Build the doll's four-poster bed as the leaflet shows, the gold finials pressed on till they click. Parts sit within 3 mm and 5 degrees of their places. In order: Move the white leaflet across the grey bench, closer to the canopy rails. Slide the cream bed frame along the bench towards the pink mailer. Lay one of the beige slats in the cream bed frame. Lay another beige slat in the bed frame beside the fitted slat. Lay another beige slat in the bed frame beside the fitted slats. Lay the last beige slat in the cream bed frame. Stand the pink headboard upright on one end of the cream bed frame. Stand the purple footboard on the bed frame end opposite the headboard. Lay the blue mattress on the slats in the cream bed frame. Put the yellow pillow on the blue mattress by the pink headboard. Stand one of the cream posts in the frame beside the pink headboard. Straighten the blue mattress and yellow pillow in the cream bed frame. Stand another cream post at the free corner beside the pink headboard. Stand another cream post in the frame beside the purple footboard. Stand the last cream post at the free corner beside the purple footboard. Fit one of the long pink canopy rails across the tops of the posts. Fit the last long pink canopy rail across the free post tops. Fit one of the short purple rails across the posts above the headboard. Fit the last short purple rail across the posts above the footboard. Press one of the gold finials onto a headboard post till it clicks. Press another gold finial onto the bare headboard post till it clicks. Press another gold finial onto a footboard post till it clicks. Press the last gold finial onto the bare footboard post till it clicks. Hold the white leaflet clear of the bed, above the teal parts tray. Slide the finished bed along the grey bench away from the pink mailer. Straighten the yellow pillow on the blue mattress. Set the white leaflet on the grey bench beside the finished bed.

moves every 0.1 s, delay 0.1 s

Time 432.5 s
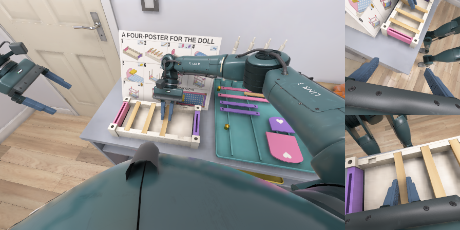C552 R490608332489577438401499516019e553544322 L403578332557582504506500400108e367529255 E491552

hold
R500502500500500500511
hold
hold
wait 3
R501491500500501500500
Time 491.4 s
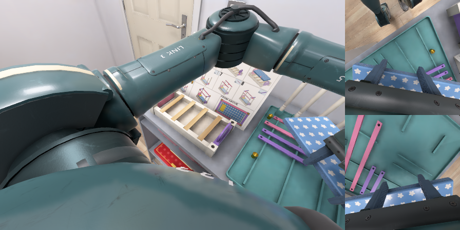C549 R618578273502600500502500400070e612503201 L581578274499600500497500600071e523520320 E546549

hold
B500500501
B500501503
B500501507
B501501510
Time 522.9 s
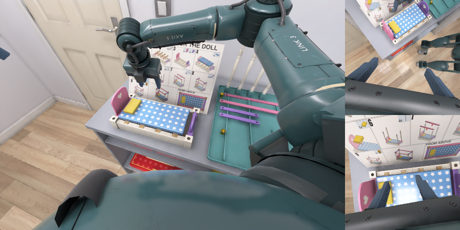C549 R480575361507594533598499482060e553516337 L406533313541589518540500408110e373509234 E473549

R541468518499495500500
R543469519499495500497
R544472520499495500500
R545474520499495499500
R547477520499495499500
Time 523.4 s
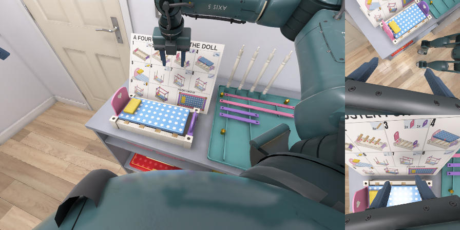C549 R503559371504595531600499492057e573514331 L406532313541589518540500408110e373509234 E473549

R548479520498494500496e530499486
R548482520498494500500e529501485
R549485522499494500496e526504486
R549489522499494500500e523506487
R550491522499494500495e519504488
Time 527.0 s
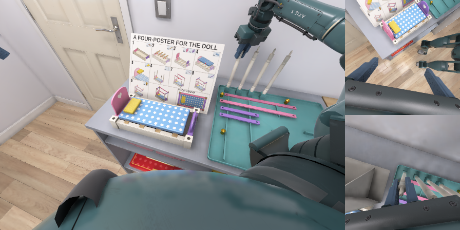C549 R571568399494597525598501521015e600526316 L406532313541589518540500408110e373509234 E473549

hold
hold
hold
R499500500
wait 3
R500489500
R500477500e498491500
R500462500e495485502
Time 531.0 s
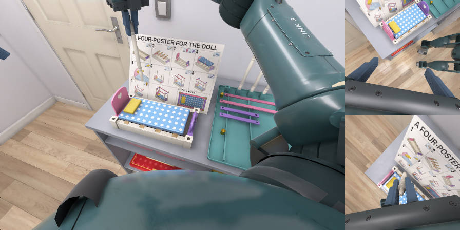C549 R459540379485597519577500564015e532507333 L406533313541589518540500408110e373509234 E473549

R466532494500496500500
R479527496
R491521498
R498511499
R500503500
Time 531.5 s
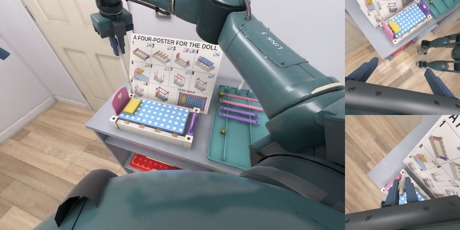C549 R447554377484597518574500567015e521514332 L406532313541589518540500408110e373509234 E473549

hold
hold
R499502498501499501500
R498505497501499502500
R498504497
hold
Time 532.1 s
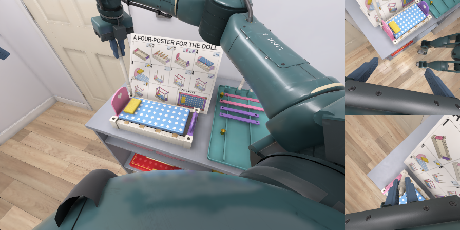C549 R447556376482597519574500568015e523515333 L406532313541589518540500408110e373509234 E473549

hold
hold
R500502500
R500504500
R501506500
R501505500
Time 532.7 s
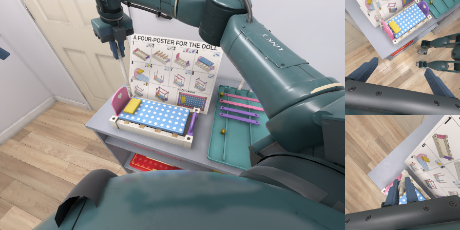C549 R446557376482597519574500568015e523516334 L406533313541589518540500408110e373509234 E473549

R500504500
hold
hold
hold
R500506500
R500512501
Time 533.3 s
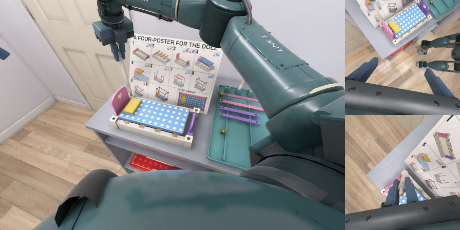C549 R446558376482597519574500568015e523517334 L406532313541589518540500408110e373509234 E473549

R501515502
R501513502
R501508501
hold
hold
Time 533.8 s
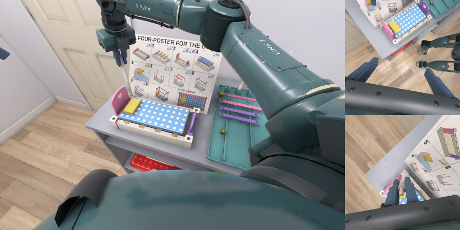C549 R446564376481596519573501568015e524519335 L406532313541589518540500408110e373509234 E473549

R500503501501500499500
R500503501501500499516
hold
hold
hold
hold
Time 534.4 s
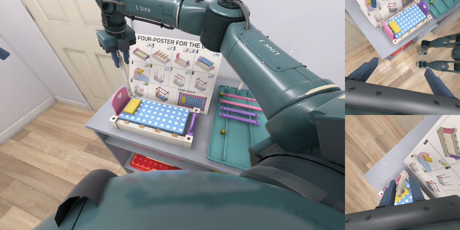C549 R447565376482597519574500568031e524520334 L406533313541589518540500408110e373509234 E473549

hold
hold
hold
R500490500
R501479499500501500504
R505472495499505500500
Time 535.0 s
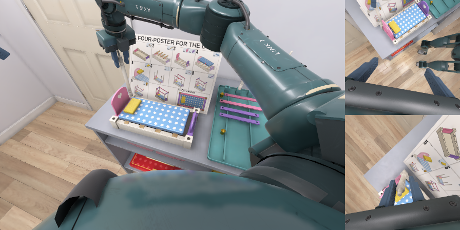C549 R447563376482596519573500568031e524519334 L406533313541589518540500408110e373509234 E473549

R509474491498509500510
R515492487496514500500
R519513484495517499508
R521525483495518499500
R520528482495519499508
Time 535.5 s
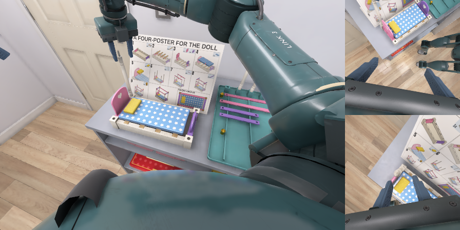C549 R453557371486597518585502552050e529515335 L406532313541589518540500408110e373509234 E473549

R520529482495519499500e520506504
R520529482495519498508e518506503
R520528482495518499500
R520528481495518499508
R520528482495518499500
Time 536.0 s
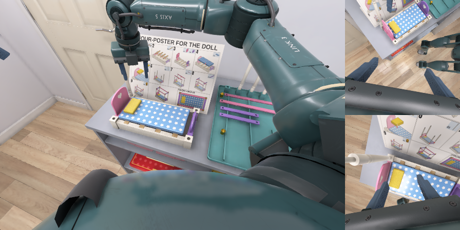C549 R464573360494599512599504517071e542521338 L406532313541589518540500408110e373509234 E473549

R520528482495519499508
R520529481495519499500
R520528481495518499507
R518528483495517499500
R515528485496515499500
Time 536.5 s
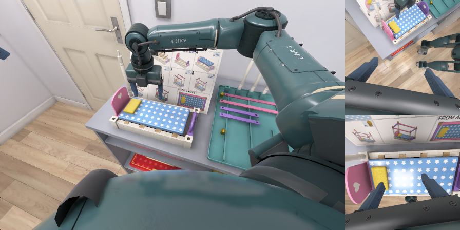C549 R474587351498600505599503485089e549526338 L406533313541589518540500408110e373509234 E473549

R510526490497510499500
R505521495
R502511499500501500500
hold
hold
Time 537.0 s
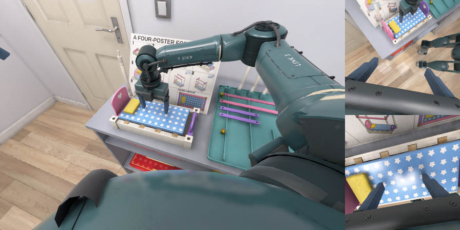C549 R479599346500600501595501470089e553531338 L406533313541589518540500408110e373509234 E473549

R500504500
R500509500
R500511499499500499500
R500510499
R503507499
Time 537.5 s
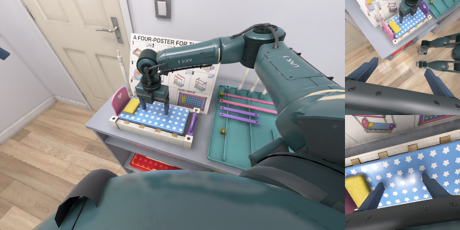C549 R479602346500600501595500470089e552533338 L406533313541589518540500408110e373509234 E473549

R505506498
hold
R504506499
R504506499
hold
R504506499
R506506499500501500500
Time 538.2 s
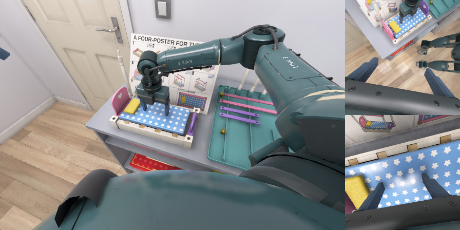C549 R479602346500600501595500470089e553533338 L406533313541589518540500408110e373509234 E473549

R507506499
R505506499
hold
hold
hold
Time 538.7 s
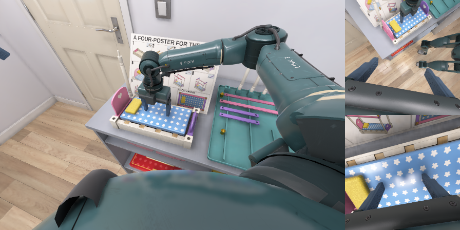C549 R481602346500600501595500469089e554533338 L406532313541589518540500408110e373509234 E473549

R501506499
R500506499
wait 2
R499498500
R496490501500499500490
R484482505
R472479509500500500482
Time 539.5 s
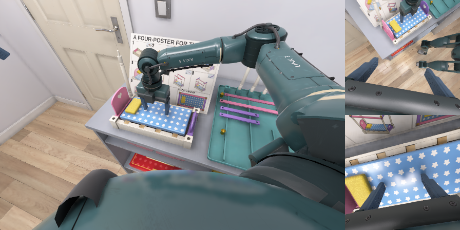C549 R478599347500600501595500470079e551532338 L406532313541589518540500408110e373509234 E473549

R463479512
R461481513500500500487
R463485513
R468490511
R479501507
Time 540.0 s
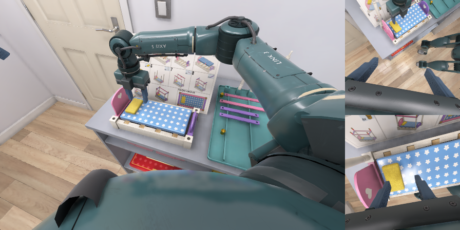C549 R459590353501600500595500469057e531529337 L406532313541589518540500408110e373509234 E473549

R491509503
R498509501
hold
hold
hold
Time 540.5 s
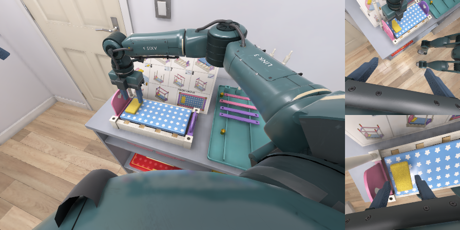C549 R456592354500600501595500469057e529530337 L406532313541589518540500408110e373509234 E473549

R501506501500500501500
R500512501
R500514501500500501500
R499512500
R500511500e499501500
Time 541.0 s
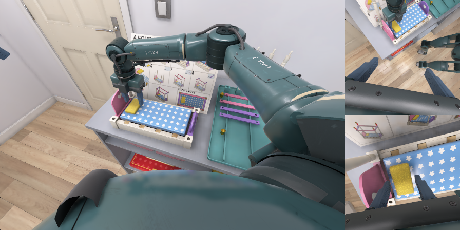C549 R456597354499600501595501469057e529533337 L406533313541589518540500408110e373509234 E473549

R500511500
R500510500
R500510500
R500506500
hold
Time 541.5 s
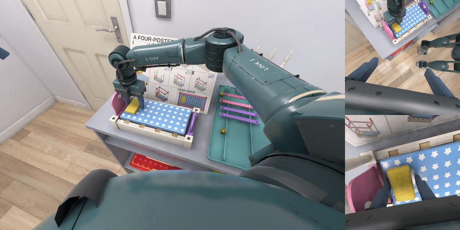C549 R456602354499600501595501469057e529534337 L406532313541589518540500408110e373509234 E473549

R500501500500500500460
R500501500500500500460
R500501500500500500460
R500501500500500500490
R499501500500500500490
R497501499500500500490
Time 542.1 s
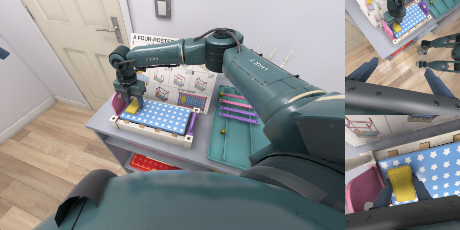C549 R456602354499600501595501469047e529534337 L406532313541589518540500408110e373509234 E473549

R495501499500500499500
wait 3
R500501500
hold
hold
R499501500
hold
R498501500
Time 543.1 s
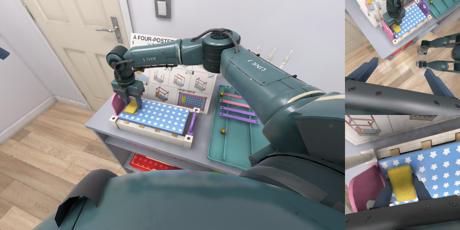C549 R455602354500600501595500469047e527534336 L406532313541589518540500408110e373509234 E473549

hold
hold
hold
R500501500500500500510
R500501500500500500507
hold
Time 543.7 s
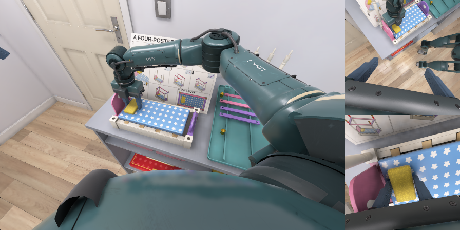C549 R455602354500600500595500469054e526534336 L406532313541589518540500408110e373509234 E473549

hold
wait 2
R500490500
R502480500
R508472502501499500500
R519472503501497499500
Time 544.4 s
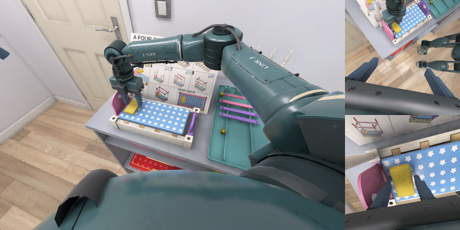C549 R456595354500600501595500470054e529531337 L406532313541589518540500408110e373509234 E473549

R533474506502496500500
R545478507503495500500
R550480508503494500500
R551480508502494499500
R551481508502494499500
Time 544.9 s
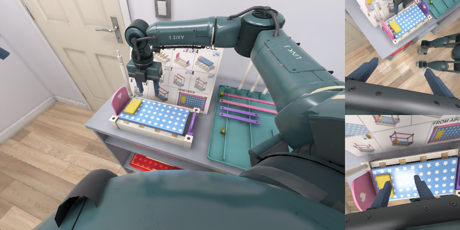C549 R479583358500600506598501479054e552524338 L406532313541589518540500408110e373509234 E473549

R551481508503494499500
R551481510503494499500
R551481511503494499500
R551481512502494499500
R551481513502494500497
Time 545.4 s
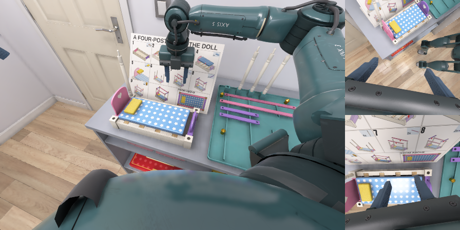C549 R503574362500599511599502490054e572522333 L406532313541589518540500408110e373509234 E473549

R550482514502494500500e537497480
R549483516503494499495
R549483517503495499500
R550483518502495499500
R549483519502495499500
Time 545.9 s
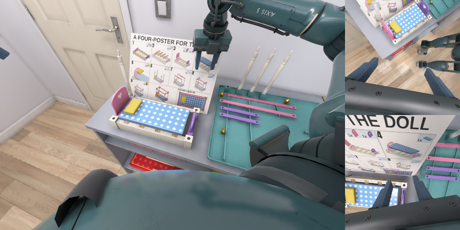C549 R532563371498599516600502502048e594522321 L406532313541589518540500408110e373509234 E473549

R549483521503495499495
R548483522503495499500
R547484522502495500497
R548484522502495500500
R548484522503495499497
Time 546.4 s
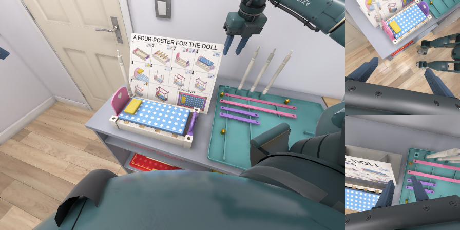C549 R556555382496598520599502510040e601524315 L406532313541589518540500408110e373509234 E473549

R548484522503495499500
R547485522502495499497e501493497
R544486521502495499500e498493501
R540489519503496500500e498495501
R526502512502497500500
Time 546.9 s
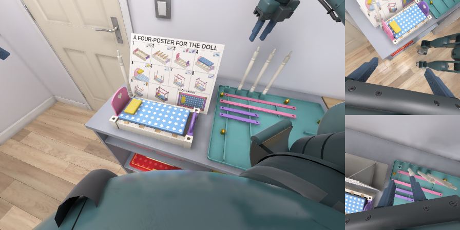C549 R582547394495597524598501520034e602522314 L406533313541589518540500408110e373509234 E473549

R512511506
R503511502
hold
hold
hold
R500508499
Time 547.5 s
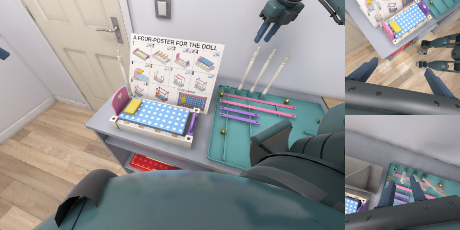C549 R586550396495597525598500521034e603523313 L406533313541589518540500408110e373509234 E473549

R499516497
R499522497
R499524499
R500526500
R500525500
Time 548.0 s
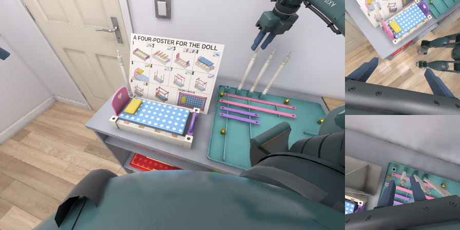C549 R585559395495597525598500521034e605526311 L406533313541589518540500408110e373509234 E473549

R500522500
R500518500
R500510500
hold
hold
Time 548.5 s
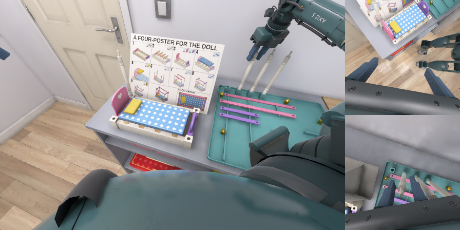C549 R585569395495597525598500521034e606528309 L406533313541589518540500408110e373509234 E473549

R500500500500500501466
hold
R500500500500500500500
hold
hold
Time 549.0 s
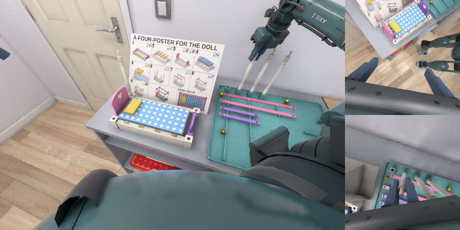C549 R585569395494597525598501521015e606528309 L406533313541589518540500408110e373509234 E473549

hold
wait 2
R500491500
R499481500
R496476497
R491477493
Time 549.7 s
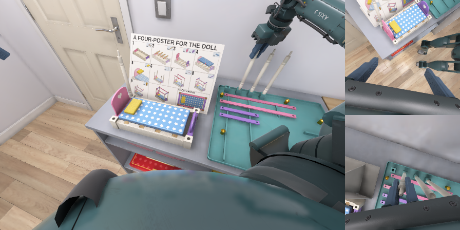C549 R585564395494597525598501521015e606527310 L406533313541589518540500408110e373509234 E473549

R480480484
R470484475
R463486469
R459487467
R457488466
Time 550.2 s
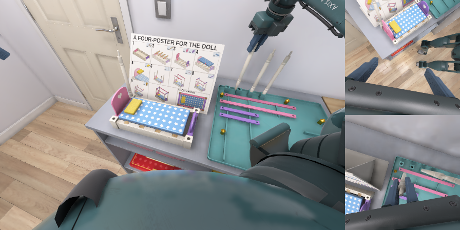C549 R571554383494597526598500521015e608527307 L406533313541589518540500408110e373509234 E473549

R457488466
R457487466
R457487466e494491506
R457487466
R457487465
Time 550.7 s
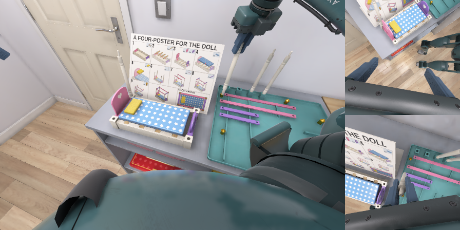C549 R549548365495597525598500521015e605524310 L406533313541589518540500408110e373509234 E473549

R457488465
R457488466
R457488466
R456487466e476478517
R456488467e472474516
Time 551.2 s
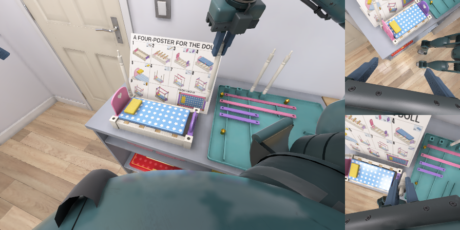C549 R526541346495597525598500521015e595515319 L406532313541589518540500408110e373509234 E473549

R455489468
R452491471
R450493475500499501500
R448497480
R447499485
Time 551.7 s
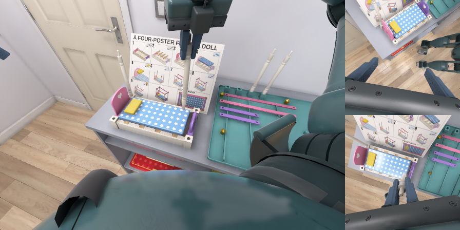C549 R504536332495597525598500521015e578504326 L406532313541589518540500408110e373509234 E473549

R446502491
R445505497e448488506
R446509504e450493503
R447512509
R449514514500500500500
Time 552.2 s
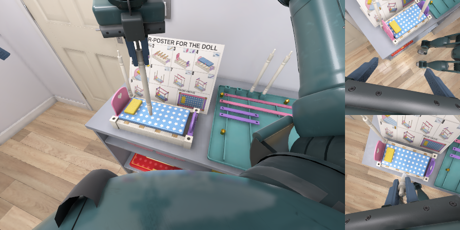C549 R472539329495597525598500521015e545498331 L406533313541589518540500408110e373509234 E473549

R449515517
R450516519
R450516519
R454517518
R460518515
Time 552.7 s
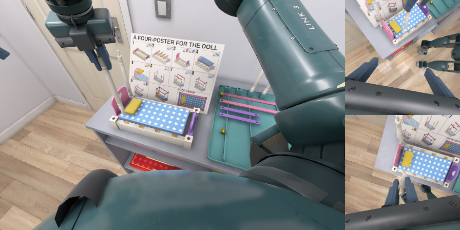C549 R445546337495597524598499521015e520503328 L406532313541589518540500408110e373509234 E473549

R475518511
R490518506
R498511503
hold
R500500501499500500500
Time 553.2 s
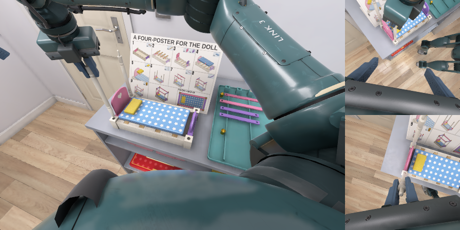C549 R436554341495597525598500521015e513507327 L406532313541589518540500408110e373509234 E473549

hold
hold
hold
hold
R501499500
hold
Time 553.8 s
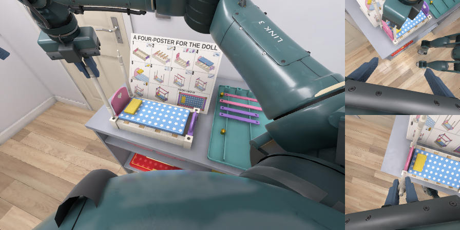C549 R436554341495597524598500521015e514507327 L406532313541589518540500408110e373509234 E473549

hold
hold
R499504498501500500500
R498508496502500500500
hold
hold
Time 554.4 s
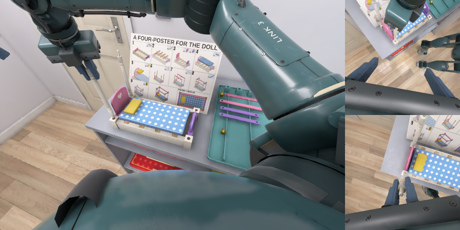C549 R436556340495597525598500521015e514507327 L406532313541589518540500408110e373509234 E473549

R500500500
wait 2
R500502500
R499504499
R499506499
R500506500
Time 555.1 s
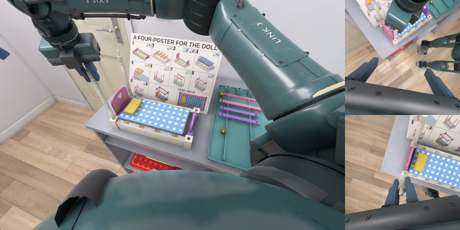C549 R435557340495597525598500521015e513508327 L406532313541589518540500408110e373509234 E473549

hold
R500501500
hold
hold
R500506500
R501512501
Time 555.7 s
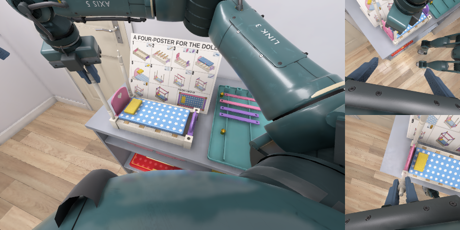C549 R435559340495597525598500521015e513508327 L406532313541589518540500408110e373509234 E473549

R501515501
R501513501
R501509501
hold
hold
